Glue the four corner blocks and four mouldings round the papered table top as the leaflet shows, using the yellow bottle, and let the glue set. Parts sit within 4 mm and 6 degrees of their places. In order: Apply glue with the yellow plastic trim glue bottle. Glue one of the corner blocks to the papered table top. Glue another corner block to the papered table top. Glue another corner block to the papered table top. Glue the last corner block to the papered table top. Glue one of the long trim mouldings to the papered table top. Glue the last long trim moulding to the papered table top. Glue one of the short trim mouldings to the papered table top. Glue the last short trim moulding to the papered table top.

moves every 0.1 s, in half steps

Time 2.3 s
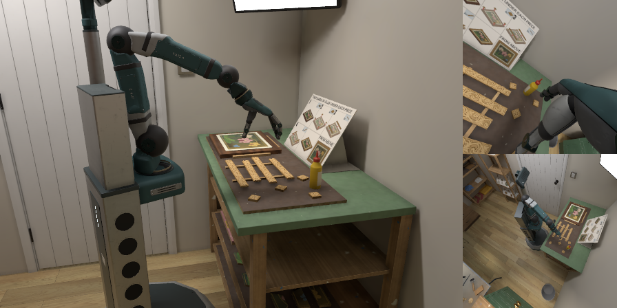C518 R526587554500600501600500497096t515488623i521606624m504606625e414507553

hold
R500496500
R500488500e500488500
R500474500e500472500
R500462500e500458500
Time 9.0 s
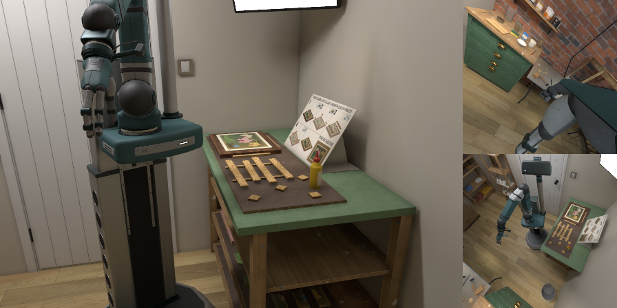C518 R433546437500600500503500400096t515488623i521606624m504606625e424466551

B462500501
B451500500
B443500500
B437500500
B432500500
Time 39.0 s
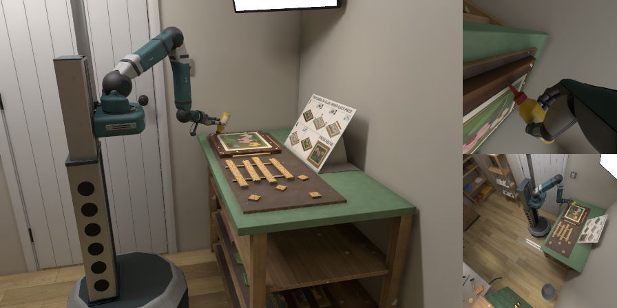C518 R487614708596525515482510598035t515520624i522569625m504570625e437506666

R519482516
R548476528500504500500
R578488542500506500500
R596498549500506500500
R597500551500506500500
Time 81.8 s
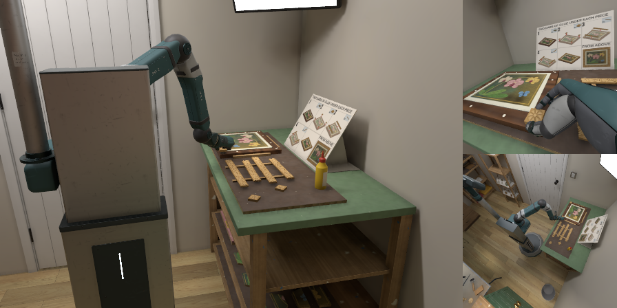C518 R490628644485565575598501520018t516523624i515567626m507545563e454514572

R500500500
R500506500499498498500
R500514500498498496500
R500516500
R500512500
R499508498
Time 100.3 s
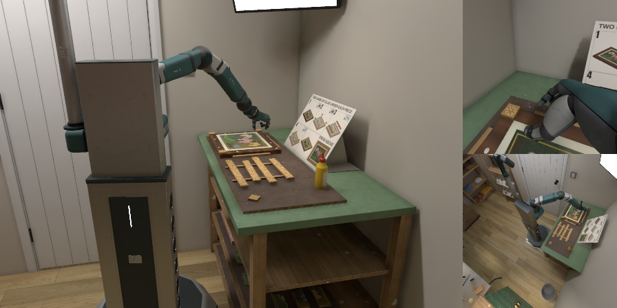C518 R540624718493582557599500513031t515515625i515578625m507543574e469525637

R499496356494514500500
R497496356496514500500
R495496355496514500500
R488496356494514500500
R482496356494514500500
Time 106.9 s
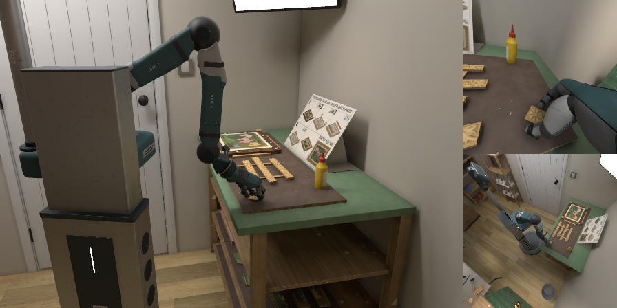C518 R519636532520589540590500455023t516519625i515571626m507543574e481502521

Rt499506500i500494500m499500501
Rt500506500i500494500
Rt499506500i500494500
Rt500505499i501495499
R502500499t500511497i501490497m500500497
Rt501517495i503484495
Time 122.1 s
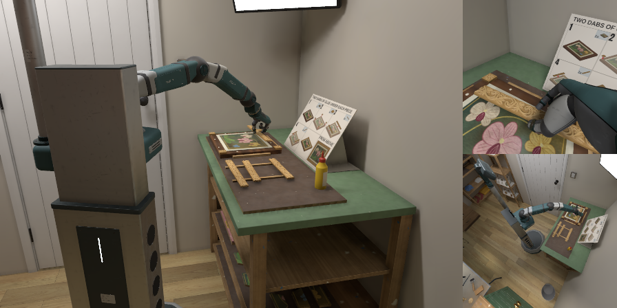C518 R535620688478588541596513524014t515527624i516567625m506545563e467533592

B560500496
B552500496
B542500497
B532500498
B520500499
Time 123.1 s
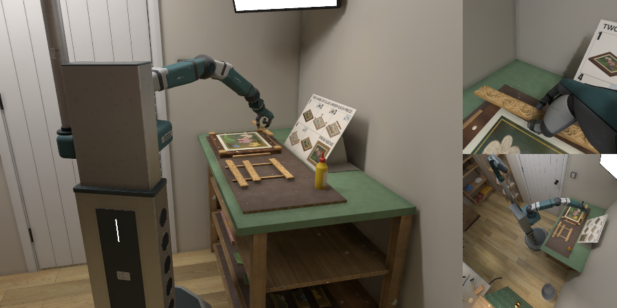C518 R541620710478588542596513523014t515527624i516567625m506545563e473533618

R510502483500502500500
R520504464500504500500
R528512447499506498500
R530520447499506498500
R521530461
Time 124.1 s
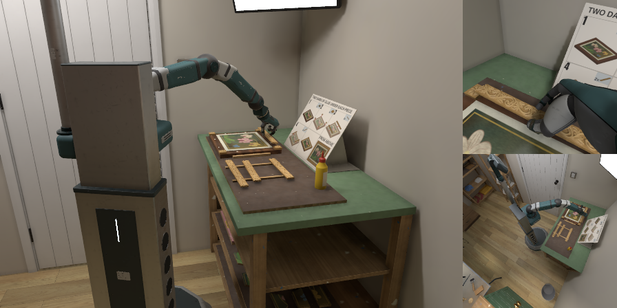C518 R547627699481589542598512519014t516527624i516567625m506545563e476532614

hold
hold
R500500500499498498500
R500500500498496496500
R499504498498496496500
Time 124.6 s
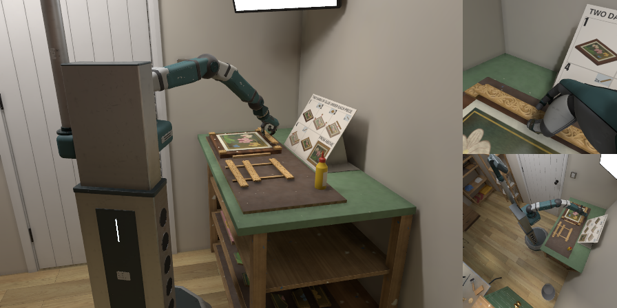C518 R547627699482589541597511520014t516527624i516567625m506545563e476532614

R499506498498496496500
R500512500
R500516500
R500518500
R500514500t500515496
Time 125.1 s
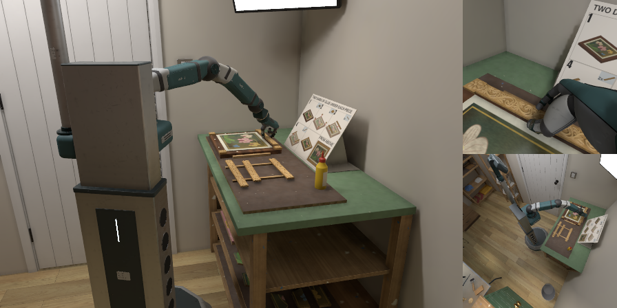C518 R547630699482590540597510522014t516527624i516567625m506545563e477535614

R500508500
hold
hold
Rt500508498i501493498
Rt501500500i500499500
Rt500498500i500502500
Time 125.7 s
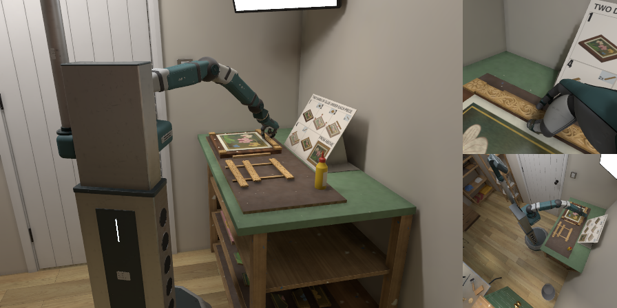C518 R547630699482590541597510522015t516527624i516568625m506545563e477535615

Rt500495500i500504500
Rt499491500i500507500m500499503
Rt499490500i500507500m500499506
Rt498490500i500504500
Rt498493500m500500506
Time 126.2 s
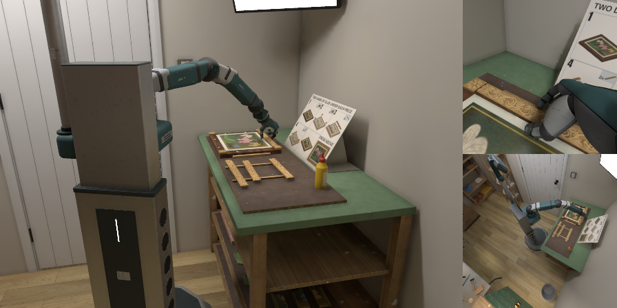C518 R547631699482590541597510522027t516517624i515576625m506544568e477535615

R500490496t498495500m500500506
R502468488502502499500m500500505
R508458462506508498500t499501500
R513468421512518497500t500503500m500500502
R517482389516526498500t501504500m500500501
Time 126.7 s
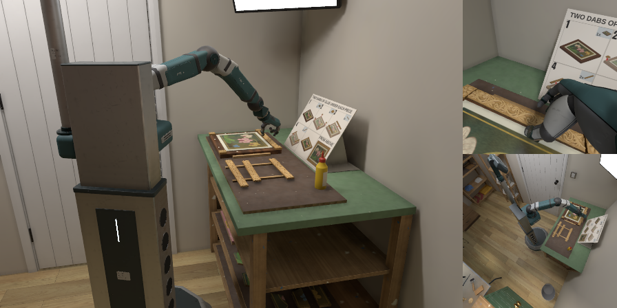C518 R548625691486588545598508516029t515515624i515576625m506543574e477525611

R518488376520528496500
R519492373519528494500t500502500
R520492371519530494500
R520492371519530494500
R519492371519530494500
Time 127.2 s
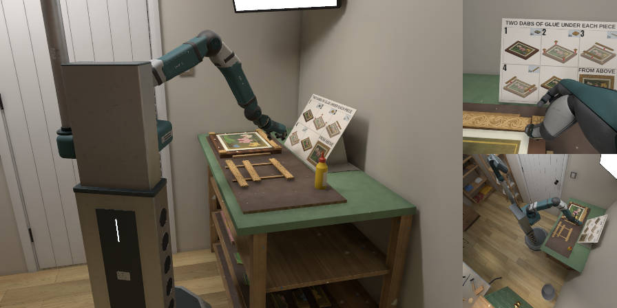C518 R554621657506578563599502489027t515518624i515576625m506543574e480510598

R518494376519530494500
R519494382519528492500
R516496403515524494500
R514496427511518495500
R508498456506512498500
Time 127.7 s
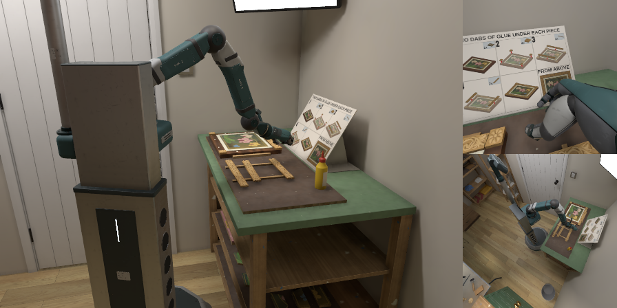C518 R558619634522569569595500469027t515518624i515576625m506543574e484507587

R504500479
hold
R500500500500500500500
R500500500
B498500501
B492500504
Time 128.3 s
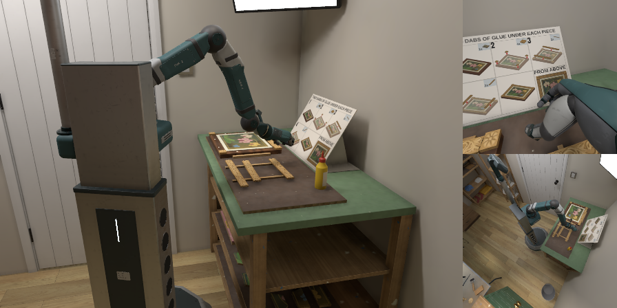C518 R559619631524568570595500467027t515518624i515576625m506543574e485506586

B483500510
B473500517
B464499523
B456499528
R498500501 B449499531
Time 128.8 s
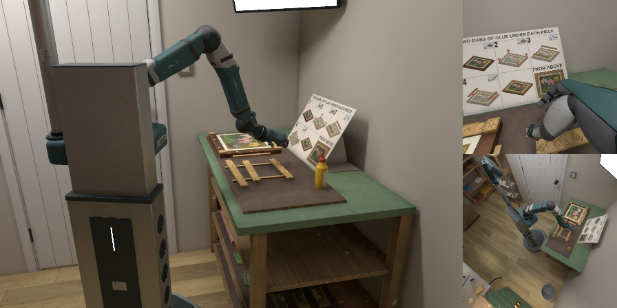C518 R552620627520568571596500472027t515518624i515576625m506543574e479506575

B442498534
B436498540
B432497542
B429497543
B426497544
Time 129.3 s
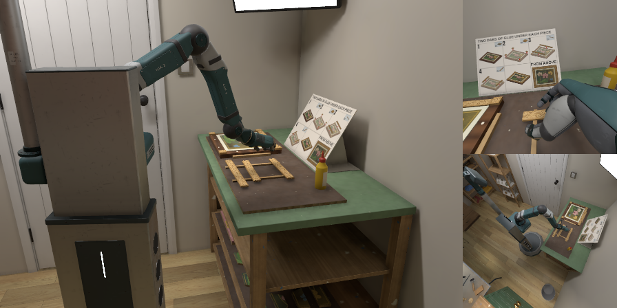C518 R533620611509568573599500487027t515518624i515576625m506543574e470506552

B426497543
B426497544
B427497544
B430497542
B435497539
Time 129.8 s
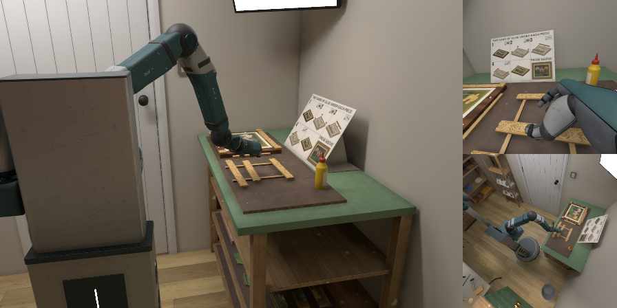C518 R517619591498568574600500503027t515518624i515576625m506543574e464506523

B440498536
B446498531
B453498528
B461499523
B470499516
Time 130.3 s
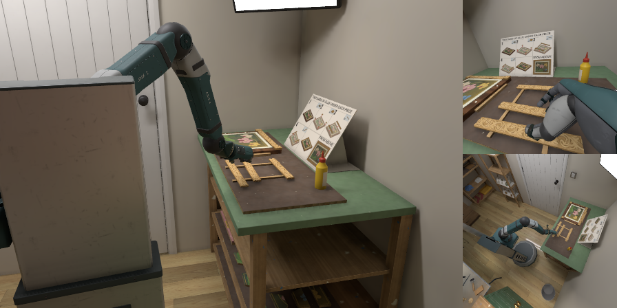C518 R508619576490568573599500514027t515518624i515576625m506543574e462506502

R503500501 B479499512
R502500499 B489499507
hold
R499502503
hold
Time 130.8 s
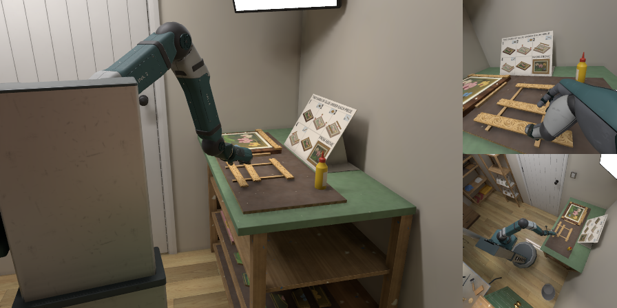C518 R507620573488568573599500516027t515518624i515576625m506543574e463506498

hold
hold
hold
R500514515503500501500t500499500i499501500 B500500500
R500526530504500500500
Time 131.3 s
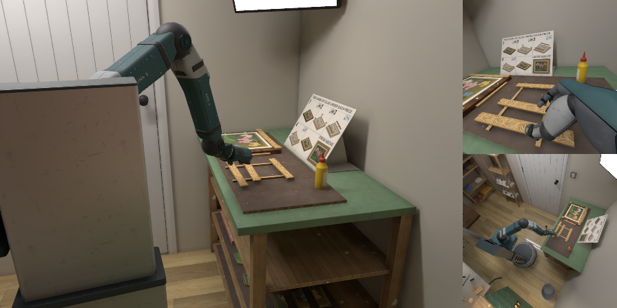C518 R507620574488567573599500516027t515518624i515576625m506543574e463508498

R498536533504498500500i500501500
R497534525
R496520512502498499500
R500506504
hold
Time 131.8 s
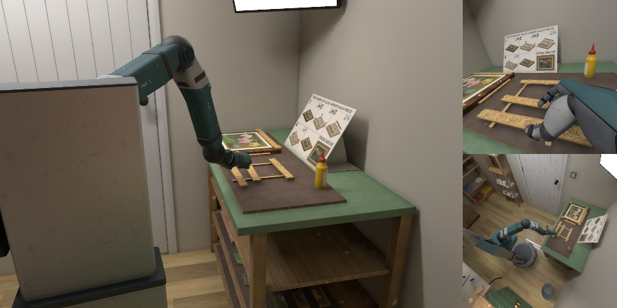C518 R506626579487566574598500517028t515517624i515577625m506543574e464515502

hold
R497510519500498500500
R491520536500496500500
R490530545498494501500
R491534541500494500500
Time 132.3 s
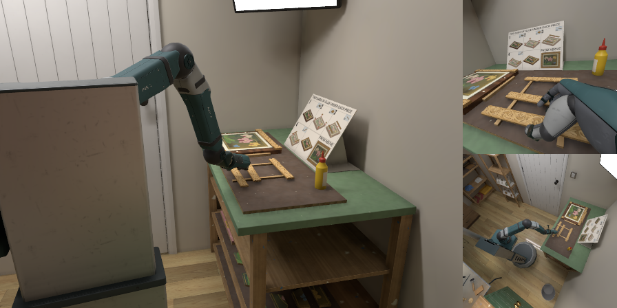C518 R505631586485566573598500520028t515517624i515577625m506543574e463519505

R494532528
R497528514500498500500
R498516505
hold
R500500500
hold
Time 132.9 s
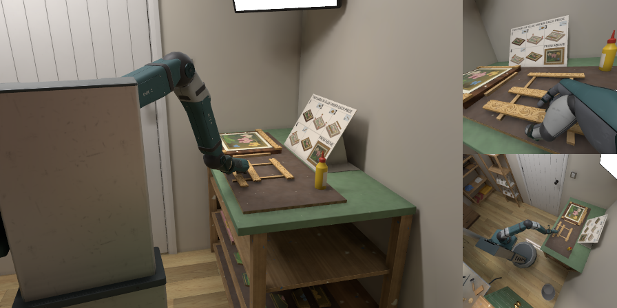C518 R504636589484566573598500522028t515517624i515577625m506543574e463525507

hold
hold
Rt500505500i500495500
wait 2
Rt500504500i500495500
Rt500503500i500495500
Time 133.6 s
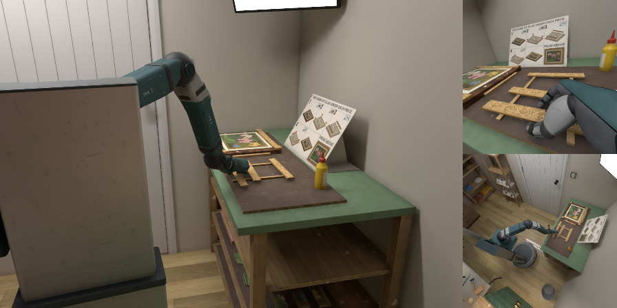C518 R504636589484566573598500522021t515522624i515572625m506543574e463525507

Rt500503500
Rt500503500i500495500
Rt500504500i500495500
Ri499500500
Ri500496499
Rt500509498i501490497m500500497
Rt501514496i502484495
Rt501515496i502484495m500500497
Rt501516496i502484496m500500497
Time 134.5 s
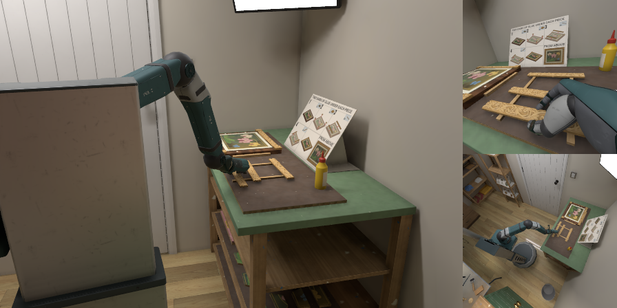C518 R504636589484566573598500522014t515526624i515566625m507544571e463525507

Rm500500497
Rm500500497
Rm500500497
R500488500
R502470499m500500497
R506450493502498495500
R514438486503498486500m500500497
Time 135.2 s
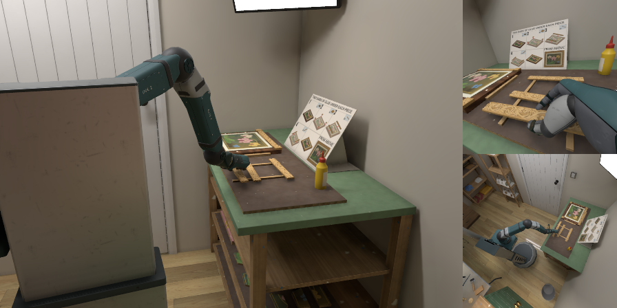C518 R504630589484566574598499522014t515526624i515566626m507544566e462521506

R517440482504498483500
R515452485503498486500
R509470490503498490500m500501499
hold
R502496499
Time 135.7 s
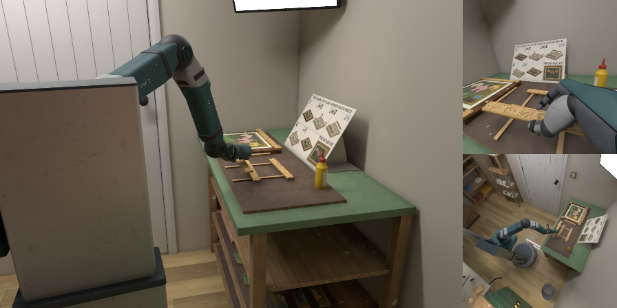C518 R508620585490566575597488523014t515526624i515566626m507544563e463514503

hold
R500498500500500500500
B502500500
B508500500
B518500499
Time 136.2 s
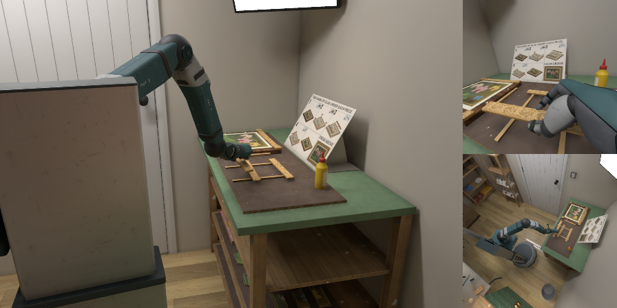C518 R508620587490565575597488523014t515526624i515566626m507545563e462514504

R499502503 B528500499
B537500500
B546500500
B554500499
B560500499
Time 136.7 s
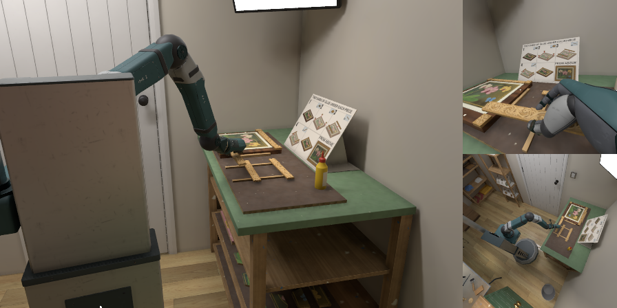C518 R502620605491566575597488523014t515526624i515566626m507545563e457514522

B565500498
B569500497
B572500497
B574500497
B574500497
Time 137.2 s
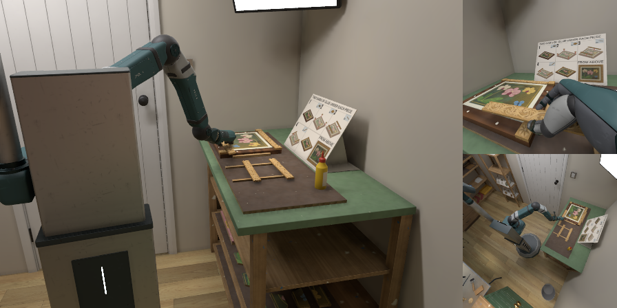C518 R492620641491566575597488522014t515526624i515566626m507545563e447514556

B572500497
B569500497
B565500497
B561500497
B554500497
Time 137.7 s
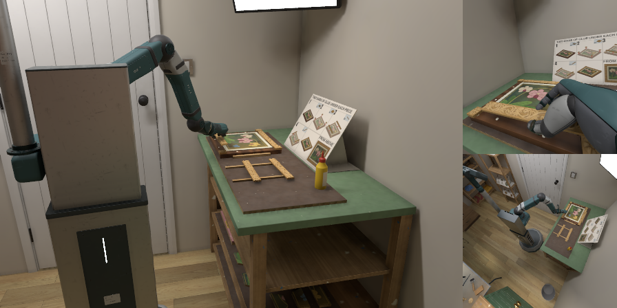C518 R484620673492566575597488521014t515526624i515566626m507545563e437514588

B546500498
B537500498
B529500499
B519500499
B509500500
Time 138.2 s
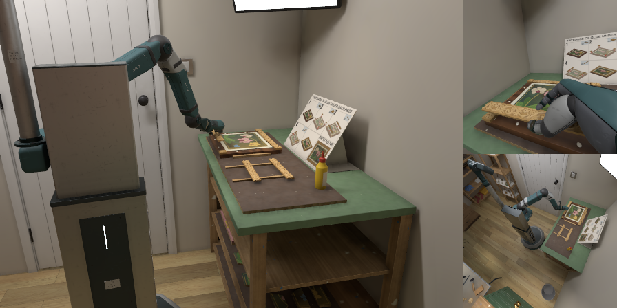C518 R480620688492566575597488520014t515526624i515566626m507545563e432514605

hold
hold
hold
hold
R506512489501502497500
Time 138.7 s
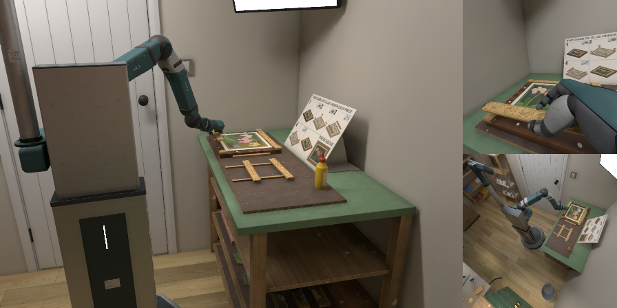C518 R480620687492566575597488520014t515526624i515566626m507545563e432514606

R511524478
R508532484
R504530494
R501520497500500500500
hold
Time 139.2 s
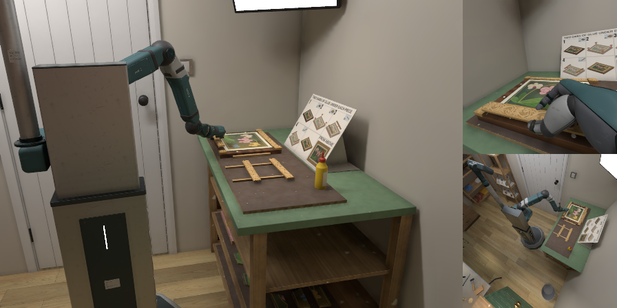C518 R481627685494565575597487519014t515526624i515566626m507545563e434519607

hold
hold
R500508500498500501500
R502518499
R502522499497500503500
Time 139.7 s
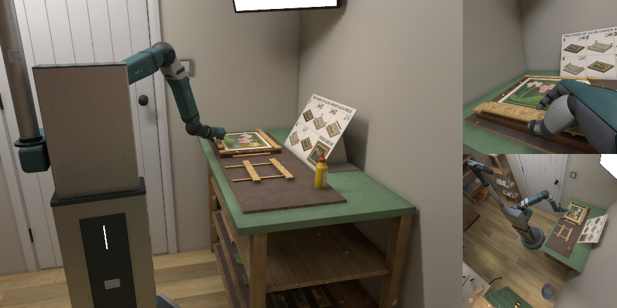C518 R482629684494566575597487519014t515526624i515566626m507545563e435520607

R500518500
R500510500
hold
hold
Rt500508498i501492498
